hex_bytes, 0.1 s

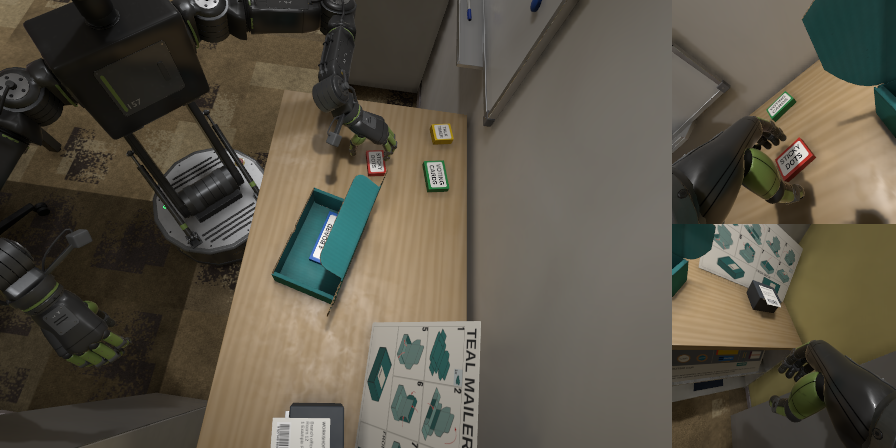R -387 726 64, 6 100 -7, 68 -9 -73, 35, tips 15 21 124, 21 72 125, 4 72 125, -12 72 122, -27 74 109. L 124 822 535, 4 100 -1, -99 4 12, 72, tips 15 -3 125, 21 -90 126, 4 -90 125, -13 -91 122, -27 -91 109. Base. Camera 1689, 4 93 37, 100 -4 0

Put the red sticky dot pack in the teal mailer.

800800800800800800A1E8008008008008008008008008008008008008008008007F97AB8358078037613FE800800800800800800800800800800800800800800800800800800
